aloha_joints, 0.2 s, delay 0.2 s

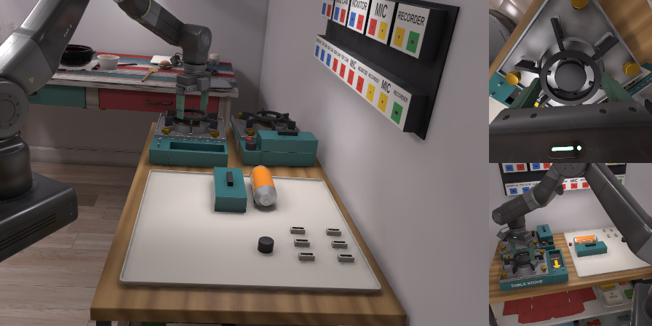R joints 3 54 62 0 64 -84, 677 -102 107, 0 0 -100, 99 -16 0, 98. Torso joints 439. Base. Camera -517 -817 532, 85 37 -39, 43 -90 10
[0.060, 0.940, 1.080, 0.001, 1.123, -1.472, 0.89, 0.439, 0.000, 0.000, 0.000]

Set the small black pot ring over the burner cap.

[0.060, 0.940, 1.081, 0.001, 1.121, -1.472, 0.98, 0.439, 0.000, 0.000, 0.000]
